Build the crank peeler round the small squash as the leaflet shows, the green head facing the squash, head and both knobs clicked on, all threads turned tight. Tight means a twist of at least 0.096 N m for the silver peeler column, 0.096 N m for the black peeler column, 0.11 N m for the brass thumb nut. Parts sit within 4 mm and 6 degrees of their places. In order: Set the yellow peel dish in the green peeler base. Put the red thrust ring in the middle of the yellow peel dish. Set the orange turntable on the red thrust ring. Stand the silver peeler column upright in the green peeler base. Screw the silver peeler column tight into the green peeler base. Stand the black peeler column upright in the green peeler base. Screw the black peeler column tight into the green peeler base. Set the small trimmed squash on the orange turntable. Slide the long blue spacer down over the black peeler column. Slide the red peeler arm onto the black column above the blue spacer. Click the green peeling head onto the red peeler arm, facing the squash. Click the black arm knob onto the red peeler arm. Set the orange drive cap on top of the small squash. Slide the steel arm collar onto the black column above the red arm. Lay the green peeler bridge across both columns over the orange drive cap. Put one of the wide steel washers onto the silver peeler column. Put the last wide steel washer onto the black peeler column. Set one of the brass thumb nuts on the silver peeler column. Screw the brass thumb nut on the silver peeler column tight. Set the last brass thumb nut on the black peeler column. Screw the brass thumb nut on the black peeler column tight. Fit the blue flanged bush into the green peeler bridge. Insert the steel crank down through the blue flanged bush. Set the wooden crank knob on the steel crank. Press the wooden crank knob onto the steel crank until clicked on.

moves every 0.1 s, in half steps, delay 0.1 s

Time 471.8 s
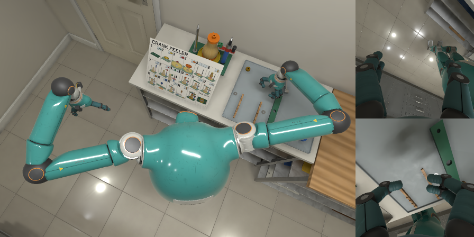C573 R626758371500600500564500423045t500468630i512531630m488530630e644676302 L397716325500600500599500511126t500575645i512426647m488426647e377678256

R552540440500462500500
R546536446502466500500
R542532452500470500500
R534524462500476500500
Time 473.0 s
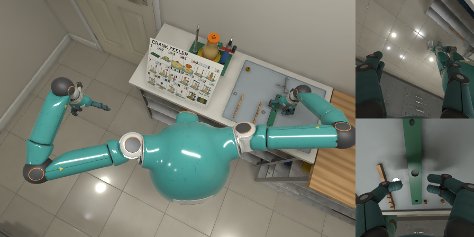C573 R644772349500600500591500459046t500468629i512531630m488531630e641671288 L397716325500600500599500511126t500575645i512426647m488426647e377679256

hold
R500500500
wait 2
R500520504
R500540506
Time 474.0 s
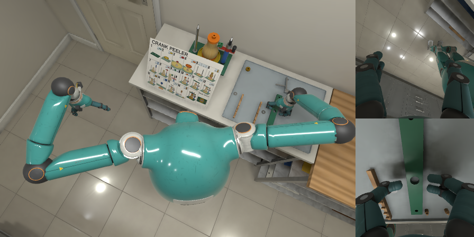C573 R645781350499600500591500459046t500468629i512531630m488531630e643674294 L397716325500600500599500511126t500575645i512426647m488426647e377679256

R500514500
hold
hold
Rt500506500i500496500m500496500
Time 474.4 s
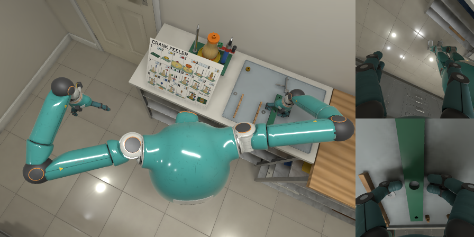C573 R645785350500600500591500459046t500468629i512531630m488531630e644675296 L396716325500600500599500511126t500575645i512426647m488426647e377679256

Rt500507500
Ri500495500m500495500
Rt500504500i500495501m500495501
Rm500496501
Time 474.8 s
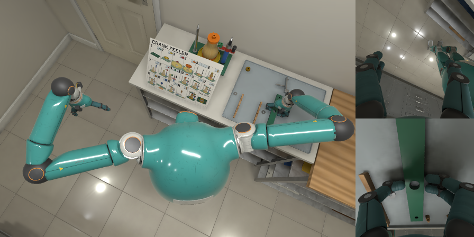C573 R645785350500600500591500459036t500474630i512527630m488527630e644675296 L396716325500600500599500511126t500575645i512426647m488426647e377679256

Rt500502500i500495500m500495500
Rt500497500i500495500m500495500
Rt500500499i500498499m500498499
Rt500506497i500495498m500495498
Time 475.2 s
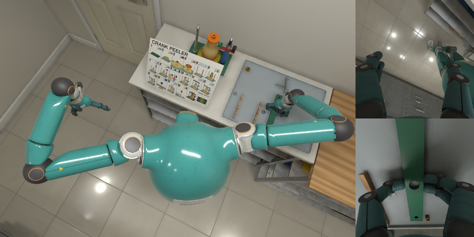C573 R645785350500600500591500459032t500473630i512522631m488522631e644675296 L397716325500600500599500511126t500575645i512426647m488426647e377679256

Rt500513494i500492496m500492496
R500496500t500514494i500491496m500491496
R500478500t500514494i500489496m500489496
R500456500
R498446500i500488496m500488496
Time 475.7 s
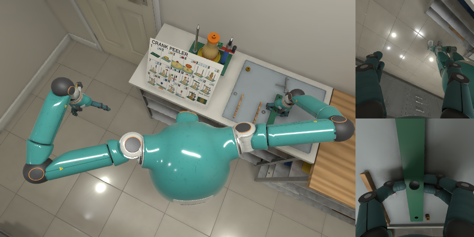C573 R645783350500600500591500459029t500476629i512522630m488522630e643674295 L397716325500600500599500511126t500575645i512426647m488426647e377679256

R498448500m500488495
R498460500e496494478
R500474500
hold
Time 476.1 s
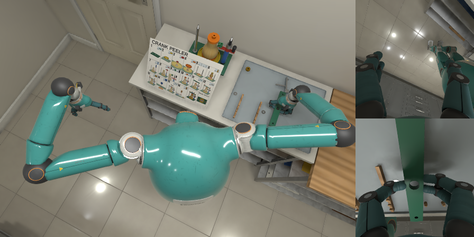C573 R644773350500600500591500459028t500476629i512522631m488522630e642671289 L396716325500600500599500511126t500575645i512426647m488426647e377679256

R500496500
hold
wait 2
B502503500
B504508500
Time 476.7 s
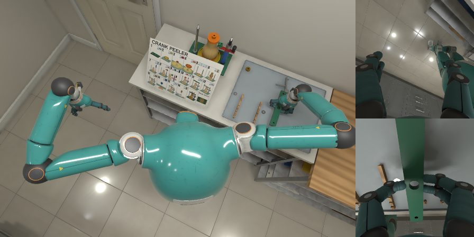C573 R644771351500600500591500459028t500476629i512522631m488522630e642671288 L397716325500600500599500511126t500575645i512426647m488426647e377679256

B507513500
B510518500
B513523499
B515527499
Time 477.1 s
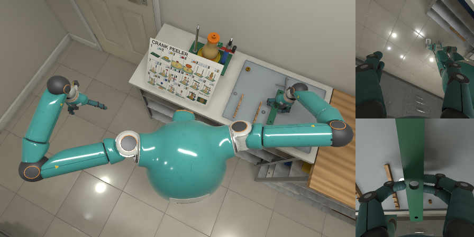C573 R639771353500600500591500459028t500476629i512522631m488522630e636671291 L391716327500600500599500511126t500575645i512426647m488426647e372679258

R498498500 B517530500
B519533500
B520535499
B520536499
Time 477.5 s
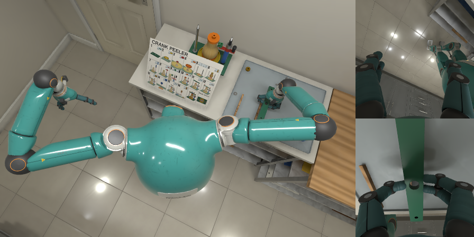C573 R626771358500600500591500459028t500476629i512522631m488522630e623671296 L378716333500600500599500511126t500575645i512426647m488426647e358679264

B520536500
B520536500
B520534499
B519532499
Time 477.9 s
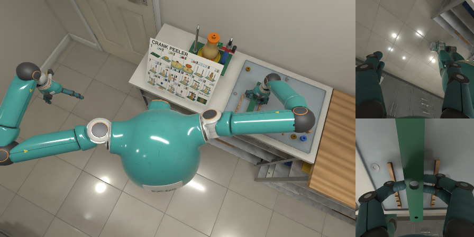C573 R609771365500600500591500459028t500476629i512522631m488522630e606671303 L361716340500600500599500511126t500575645i512426647m488426647e342679272

B516529500
B514526500
B512522500
B510517499
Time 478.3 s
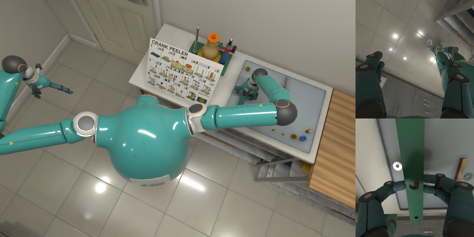C573 R595771371500600500591500459028t500476629i512522631m488522630e592671309 L347716346500600500599500511126t500575645i512426647m488426647e328679278

B507512500
B503506500
hold
hold
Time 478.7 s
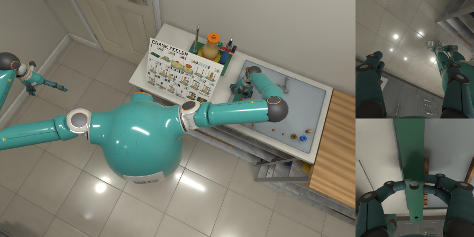C573 R589771374500600500591500459028t500476629i512522631m488522630e586671311 L341716349500600499599500510126t500575645i512426647m488426647e322679280

hold
hold
hold
hold
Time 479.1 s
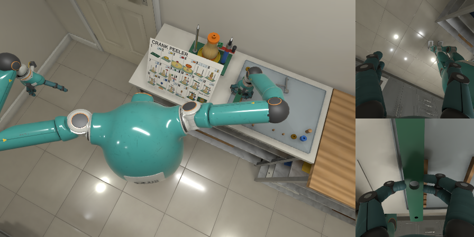C573 R590771373500600500591500459028t500476629i512522631m488522630e586671311 L342716349500600500599500510126t500575645i512426647m488426647e322679280

hold
R502478506500492500500
R504456514500484500500
R508430524500476500500
